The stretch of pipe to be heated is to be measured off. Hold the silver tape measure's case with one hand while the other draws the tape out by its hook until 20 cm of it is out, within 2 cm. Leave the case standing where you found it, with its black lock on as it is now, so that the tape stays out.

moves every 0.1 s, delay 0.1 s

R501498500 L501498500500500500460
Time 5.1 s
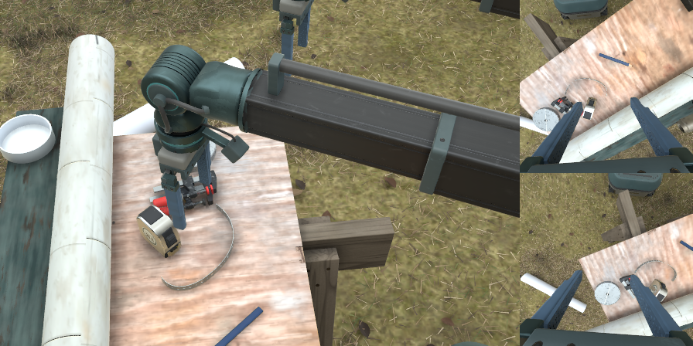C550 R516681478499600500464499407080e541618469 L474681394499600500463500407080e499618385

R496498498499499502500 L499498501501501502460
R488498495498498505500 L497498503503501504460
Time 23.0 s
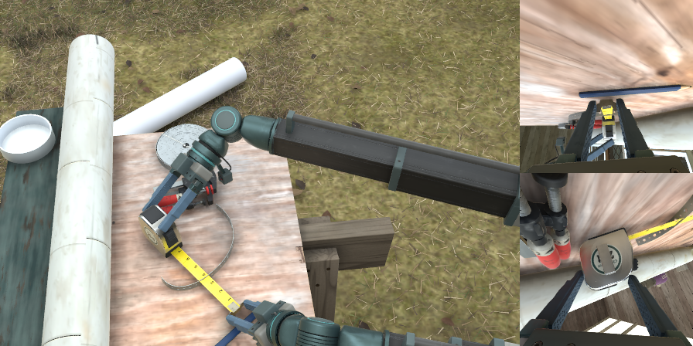C550 R446746431438545435553463424074e509718464 L489759388446566553430500429033e547718350

L501500500
L501500500
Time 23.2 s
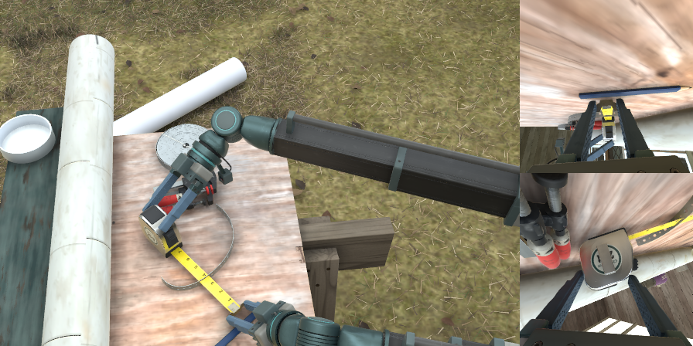C550 R446746431438545435553463424074e509718464 L489759388446566553430499429033e547718350

R499500502501502500506
R501500502501503500500
R503500502502504502500
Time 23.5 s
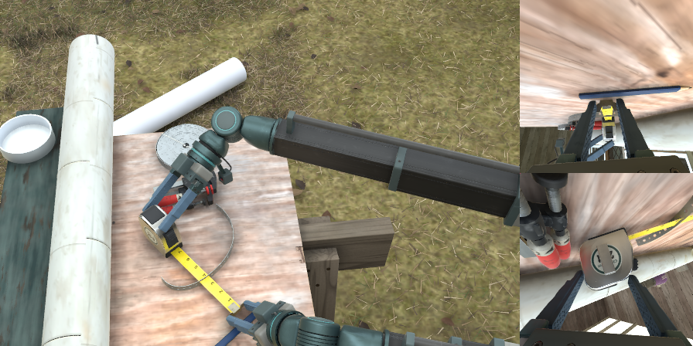C550 R446746431438545436553463424074e509718464 L489760388447566553430500429033e547718350

R503498502506504506500
R502497500510502510500
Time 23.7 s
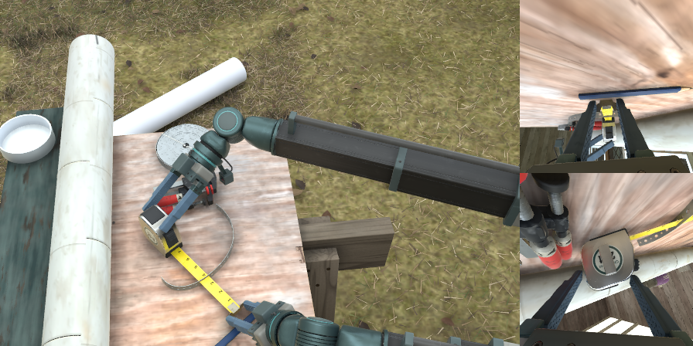C550 R446746432436545437551464422080e511718464 L489760388447566553430500429033e547718350

R502497499513501511500
R502499498514501511500
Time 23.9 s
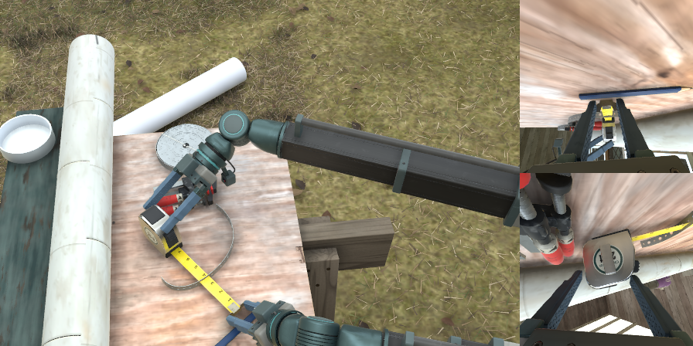C550 R447746432432544441552473419080e513718462 L489760388447566552430499429033e547718350

R502500496515500510500
R502501496515500510500
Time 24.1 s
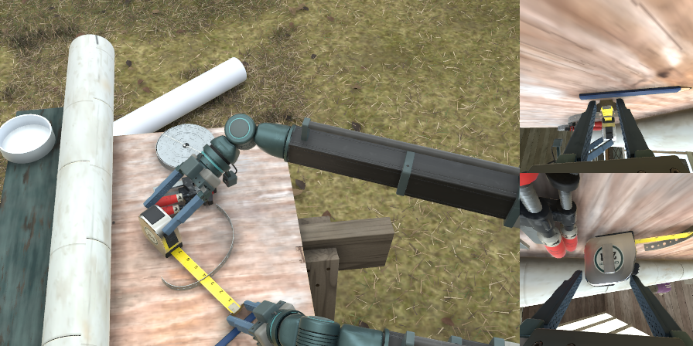C550 R447746432428544446553486417080e517718458 L489760388447567552430499429033e547718350

R502500497516500509500
R502501497515500507500
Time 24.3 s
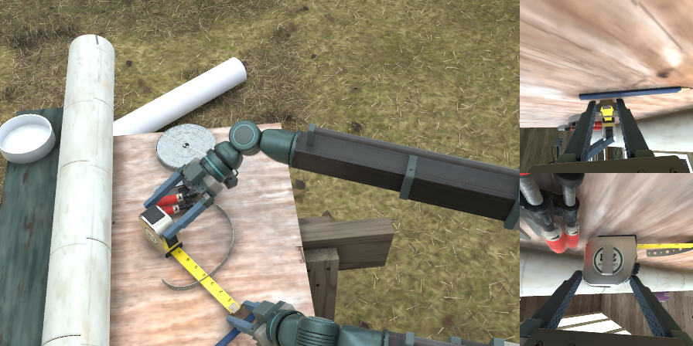C550 R447746431425544451554498416080e519718455 L489760388447566552430499429033e547718350

R502504497511500503500
R501506497507499500500
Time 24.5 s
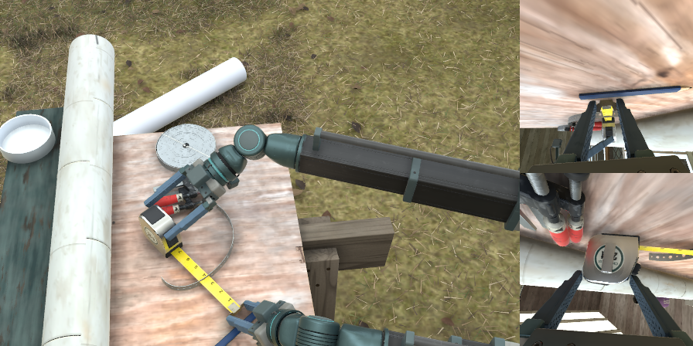C550 R448745431422543455553509415079e521718452 L489760388447567552430499429033e547718350

hold
hold
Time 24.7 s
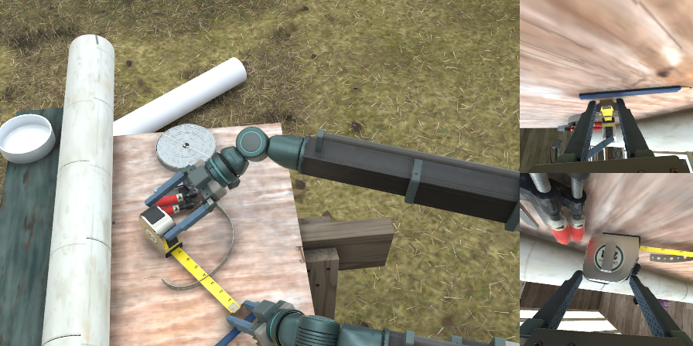C550 R448745431421543457552510415079e522718452 L489760388447567552430499429033e547718350

R501504498505498500500 L501499500501500500523
R501501498504498502500
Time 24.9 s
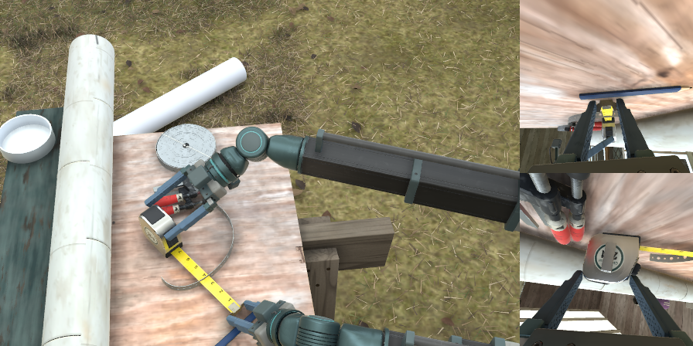C550 R448745431421543456552510415079e522718452 L489760388447567552430499429033e547718350

R501499498504498502500
R501497498503499502500
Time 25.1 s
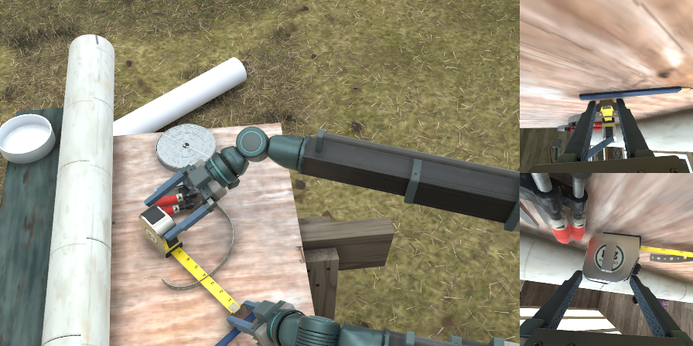C550 R448745431421542456553511416079e522718452 L489760388446567552430499429033e548718350

R501497498502499501500
hold
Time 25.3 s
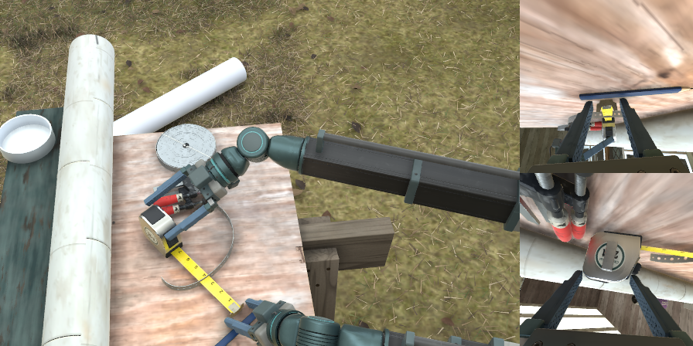C550 R448744431420541456553513416080e523718452 L489760388447566552430499429052e548718350

hold
hold
hold
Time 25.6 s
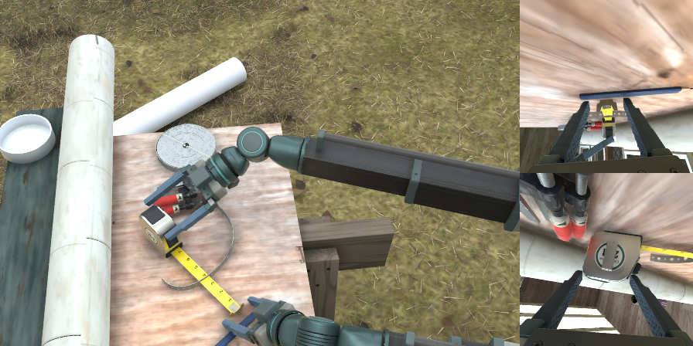C550 R448744430420541456553514416079e523718452 L490760388447566552430500429056e548718350

R501496499 L500496499
R501490499e500492500 L500491499e498492499
R501482499e500484500 L501483500e499484500
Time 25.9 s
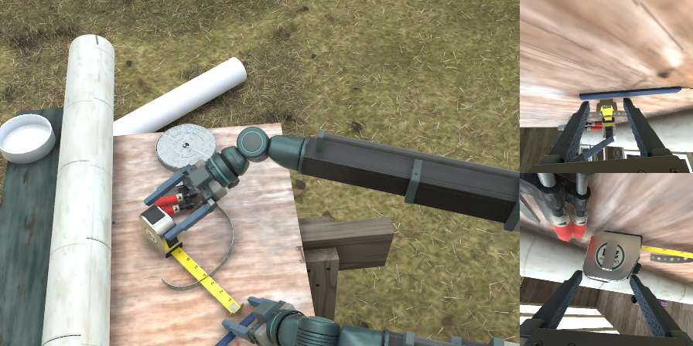C550 R448744430420542456553514416080e523718452 L489759388447566552430500429056e548718350

R501475499500500500500e500480500 L501475500e500480499
R501470500e501478501 L501470500e501478498
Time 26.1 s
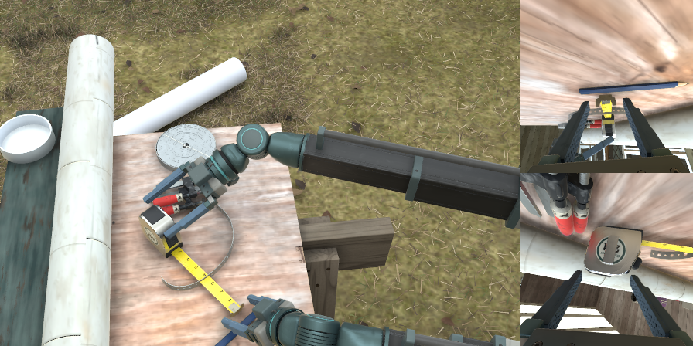C550 R448740430420541456553514417080e523712451 L489755388447566552430500429056e548712350

R501470500e501478501 L501471500e501478498
R501472500e500478501 L501473500499500499500e500478499
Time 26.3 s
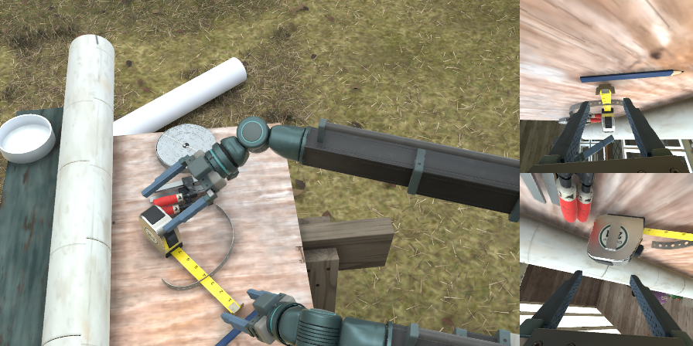C550 R448735430420541456553514417080e523709452 L489751388446566553430500429056e548709350

R501473500e500479500 L501474500e499479499
R501476500e499479500 L500476500e499479500
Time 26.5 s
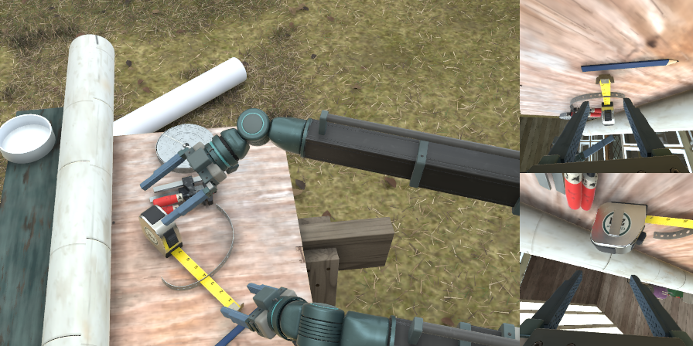C550 R448730430420540456553514416080e523704452 L489745388446565553430500429056e548704349

R501482500e498480500 L501481500e497480502
L501490500
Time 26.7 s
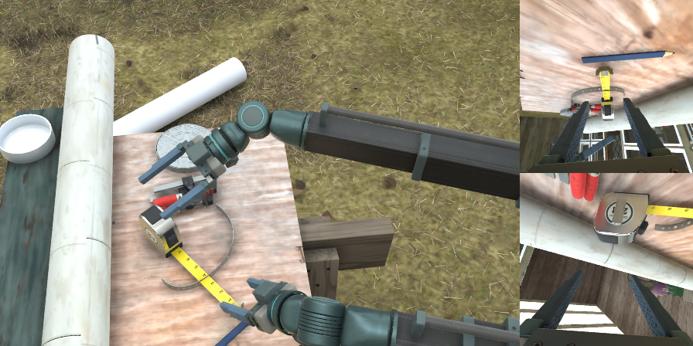C550 R448724430420541456553514416080e523697452 L489740388447566553430500429056e548697350

hold
R500499500
